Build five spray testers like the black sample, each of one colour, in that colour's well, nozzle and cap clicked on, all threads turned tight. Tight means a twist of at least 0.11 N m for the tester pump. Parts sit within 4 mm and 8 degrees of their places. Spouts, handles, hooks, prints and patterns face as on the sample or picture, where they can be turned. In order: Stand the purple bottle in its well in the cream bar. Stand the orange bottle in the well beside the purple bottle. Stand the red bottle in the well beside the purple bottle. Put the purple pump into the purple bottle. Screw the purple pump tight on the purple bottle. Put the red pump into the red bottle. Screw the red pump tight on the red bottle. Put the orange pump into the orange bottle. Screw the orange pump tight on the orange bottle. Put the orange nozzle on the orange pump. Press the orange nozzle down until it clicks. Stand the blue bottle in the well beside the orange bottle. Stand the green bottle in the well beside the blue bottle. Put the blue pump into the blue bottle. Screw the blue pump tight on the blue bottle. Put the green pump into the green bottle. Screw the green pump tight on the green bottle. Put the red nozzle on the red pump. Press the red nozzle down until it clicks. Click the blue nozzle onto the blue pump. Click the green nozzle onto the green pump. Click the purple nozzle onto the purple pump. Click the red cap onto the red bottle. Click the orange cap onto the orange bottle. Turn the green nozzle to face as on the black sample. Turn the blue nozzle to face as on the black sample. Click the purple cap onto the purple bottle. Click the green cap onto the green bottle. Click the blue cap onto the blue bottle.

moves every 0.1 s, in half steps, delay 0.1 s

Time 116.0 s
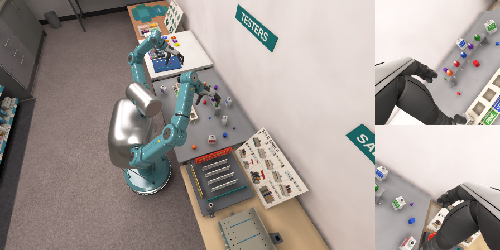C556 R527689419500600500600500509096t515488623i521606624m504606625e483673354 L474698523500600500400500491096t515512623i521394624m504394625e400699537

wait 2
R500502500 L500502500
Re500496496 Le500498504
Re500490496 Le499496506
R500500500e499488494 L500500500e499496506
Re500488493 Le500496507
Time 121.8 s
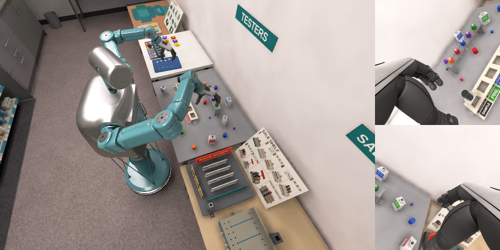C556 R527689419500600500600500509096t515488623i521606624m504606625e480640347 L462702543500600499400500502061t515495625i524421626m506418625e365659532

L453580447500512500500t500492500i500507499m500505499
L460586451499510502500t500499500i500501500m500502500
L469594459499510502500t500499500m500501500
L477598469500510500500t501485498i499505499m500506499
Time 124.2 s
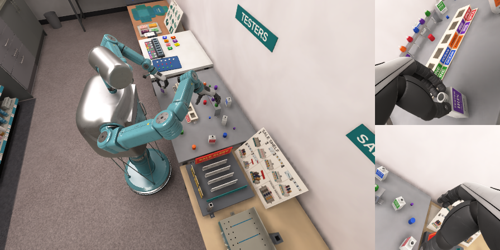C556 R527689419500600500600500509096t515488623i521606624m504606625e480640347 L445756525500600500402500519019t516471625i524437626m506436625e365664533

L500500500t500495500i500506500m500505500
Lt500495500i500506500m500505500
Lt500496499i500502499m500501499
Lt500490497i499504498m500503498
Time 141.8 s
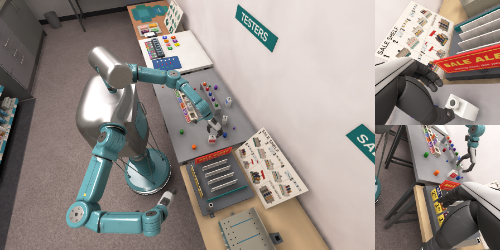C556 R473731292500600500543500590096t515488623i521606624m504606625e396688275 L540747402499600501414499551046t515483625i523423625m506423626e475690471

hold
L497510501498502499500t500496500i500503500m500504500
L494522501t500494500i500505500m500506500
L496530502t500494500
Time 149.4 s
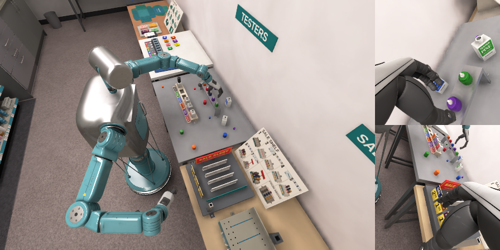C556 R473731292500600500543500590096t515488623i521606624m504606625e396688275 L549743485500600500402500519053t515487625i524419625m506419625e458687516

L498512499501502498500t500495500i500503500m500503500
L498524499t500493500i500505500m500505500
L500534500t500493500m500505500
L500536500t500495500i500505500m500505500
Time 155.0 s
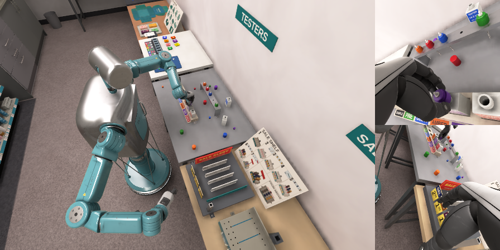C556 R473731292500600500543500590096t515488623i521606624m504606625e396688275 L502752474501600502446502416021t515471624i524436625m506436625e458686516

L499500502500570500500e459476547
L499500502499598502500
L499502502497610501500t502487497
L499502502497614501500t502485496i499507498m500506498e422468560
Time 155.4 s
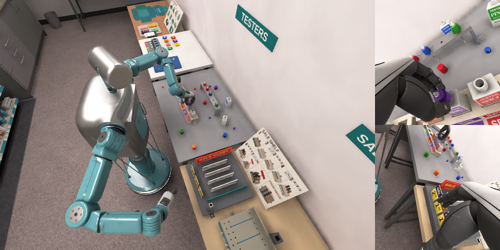C556 R473731292500600500543500590096t515488623i521606624m504606625e396688275 L502752474501600502413501450020t515471624i524435625m506436625e450682524

L499502502500612500500t502484496i499508498
L499502502499608502500e457462527
L499502502497590501500m499507498
L500502500497572501500t501485496e504456498
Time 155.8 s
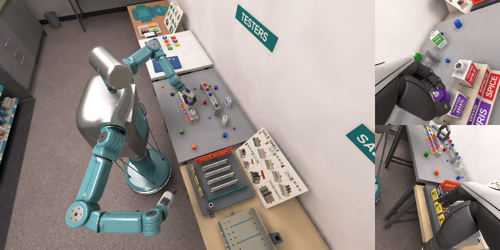C556 R473731292500600500543500590096t515488623i521606624m504606625e396688275 L501752474500600501404500529020t516470624i524435625m506436625e437675534

L500502500497560501500
L503502502500548500500
L505502503500540500500e515494491
L502502501500546500500e502532501
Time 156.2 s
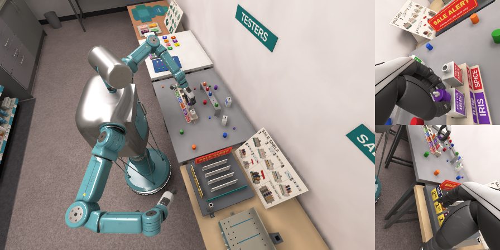C556 R473731292500600500543500590096t515488623i521606624m504606625e396688275 L501752474501600499427501568020t516470624i524435625m505436625e439666532

L500502500500554500500e498552503
L499502502500564500500e507556497
L500502500502586501500
L500502500499604502500
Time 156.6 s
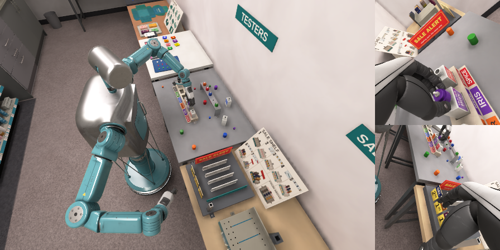C556 R473731292500600500543500590096t515488623i521606624m504606625e396688275 L502752475501600499458501591020t516470624i524435625m505437625e440674532

L500502500499614502500
L498502499500616500500t499485495
L499502497500614500500e580514418
L501502498502614501500
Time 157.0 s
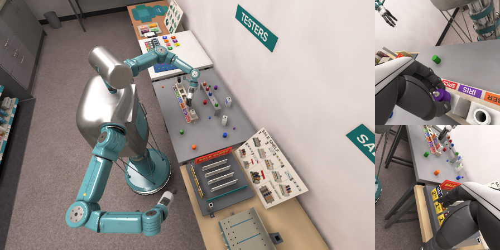C556 R473731292500600500543500590096t515488623i521606624m504606625e396688275 L502752474500600498535502594020t516470624i524435625m505437625e453682522

L500502500502614501500e565498411
L500502500502606501500
L500502500502580501500
L500502500503550499500e516492470
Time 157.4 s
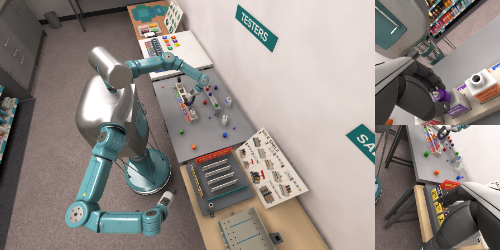C556 R473731292500600500543500590096t515488623i521606624m504606625e396688275 L502753474498600499592502539020t514470624i524435625m505436625e466682504

L500500500501522498500
L500500500
Lt501488497i499507498m501505498
Lt501490497i499506498m501504498
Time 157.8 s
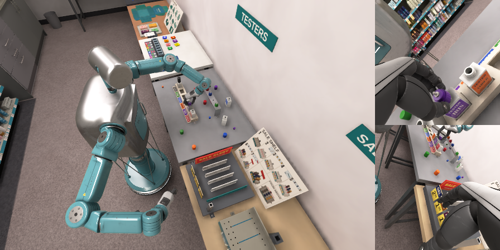C556 R473731292500600500543500590096t515488623i521606624m504606625e396688275 L502753474498600500598502517020t514470624i524435625m505436625e469681501

Lt501494499i500504499m500503499
L500502500502498501500t500498500i500501500m499501500
L500502500500494500500t499500500i500499500m499500500
L499500502500492500500t500501500i500498500m500499500
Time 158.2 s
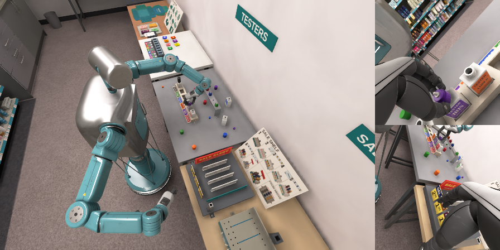C556 R473731292500600500543500590096t515488623i521606624m504606625e396688275 L502753474498600500598502519022t514472624i524435625m505436625e469681501

L499500502500484500500i500498500m500498500
L500502500500466500500t500502500i500497500m500497500
L500502500500442500500t501506500i500495500m500493500
L499500502501412498500e464498560
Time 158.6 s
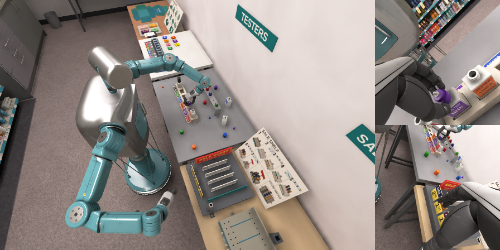C556 R473731292500600500543500590096t515488623i521606624m504606625e396688275 L502753474498600500593502537026t514474624i524432625m505433625e467682503

L500498500501392498500t501504500m501496500
L500498500499382497500e433490588
L500498500498380499500
L499498502498382499500e419480577
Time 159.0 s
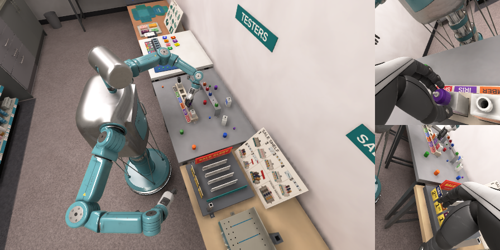C556 R473731292500600500543500590096t515488623i521606624m504606625e396688275 L502753474499600500539500592035t515478624i524429625m506428625e457681518

L500498500499388497500
L500498500501404498500
L499498497500420500500e462468526
L501498498498430499500e480456513
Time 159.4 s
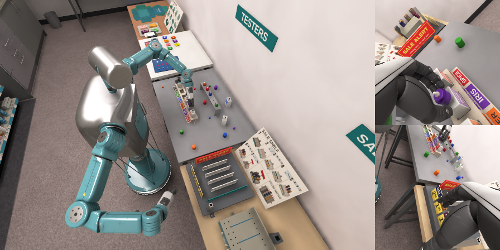C556 R473731292500600500543500590096t515488623i521606624m504606625e396688275 L502753475500600501465499594035t515478624i524429625m506428625e442676531

L500498500498438499500e490462505
L498498499498446499500e486486508
L497500498499448502500e482518510
L498502499500442500500
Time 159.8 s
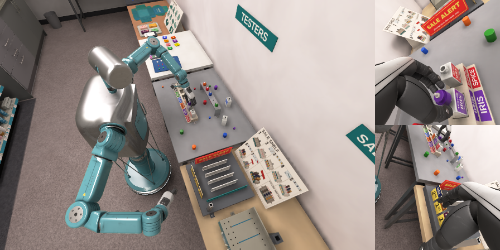C556 R473731292500600500543500590096t515488623i521606624m504606625e396688275 L502753474500600500428500570035t515478624i524429625m506428625e438670533

L502500501500434500500
L502498501501424498500
L503498502501414498500
L504498500501402498500e542526474
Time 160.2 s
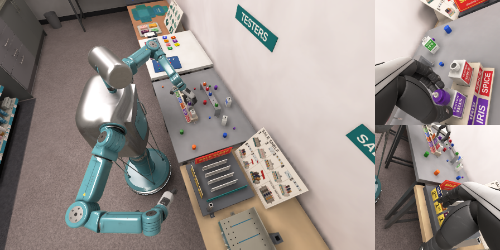C556 R473731292500600500543500590096t515488623i521606624m504606625e396688275 L501753474500600501403499526035t515478624i524429625m506428625e436677535

L503498499500390500500
L503498499501382498500e579526441
L500500500501382498500
L500500500502402501500
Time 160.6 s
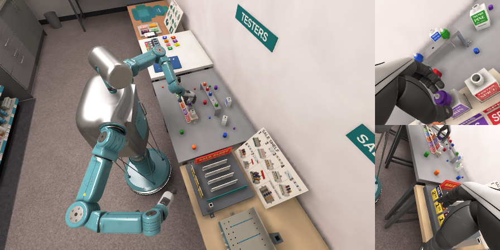C556 R473731292500600500543500590096t515488623i521606624m504606625e396688275 L502752474500600500414500448035t515478624i524428625m506428625e447683527

L498502499502428501500e544518452
L498502499502460501500
hold
L500500500500498500500
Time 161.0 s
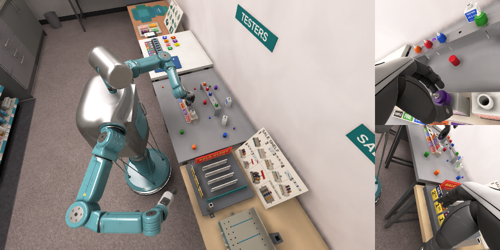C556 R473731292500600500543500590096t515488623i521606624m504606625e396688275 L502752474500600501445501416035t515478624i524428625m506428625e457687517

hold
Lt500497500i500502500m500502500
L500500500500502500500t500494500i500505500m500505500
L500500500500504500500t500494500m500505500
L500500500500506500500t500495500i500505500m500505500
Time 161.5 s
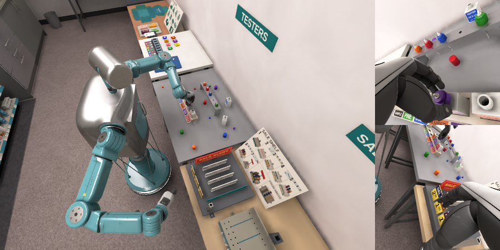C556 R473731292500600500543500590096t515488623i521606624m504606625e396688275 L502752474500600501445501417029t515475624i524431625m506431625e457687516

L500500500500506500500t500495500i500505500m500505500
L500500500500508500500i500505500m500505500
L500500500500512500500t500501500i500502500m500501500
L500500500499530502500t500494498i499502499m500502498
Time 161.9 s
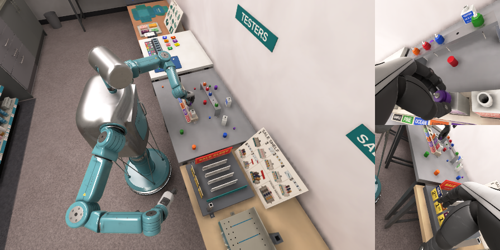C556 R473731292500600500543500590096t515488623i521606624m504606625e396688275 L502752474500600501440501420022t515472625i524436626m506435626e456687517

L500500500499554502500t501487496i499504498m500505497
L499500502500582500500t501481494i498507498m500508497e449474551
L499500502500602500500t501483495
L500500500499612502500i499508498
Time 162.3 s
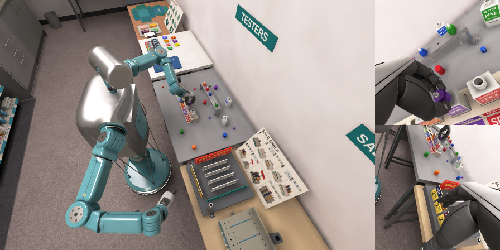C556 R473731292500600500543500590096t515488623i521606624m504606625e396688275 L502752474500600501411500455020t516470624i524436625m507436625e450684524

L500502500499612502500e431472549
L500500500497600501500
L498500499497588501500e475462517
L500500500497578501500
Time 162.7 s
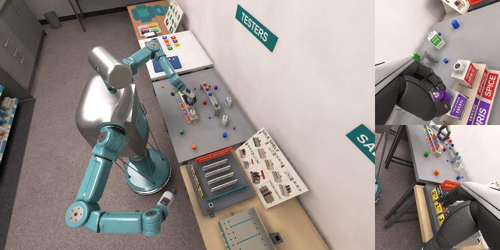C556 R473731292500600500543500590096t515488623i521606624m504606625e396688275 L501753474499600501405499530019t516470624i524436625m507436625e437678534

L501500503500566500500
L502500501500556500500
L502500501500552500500
L502500501500554500500e508516495
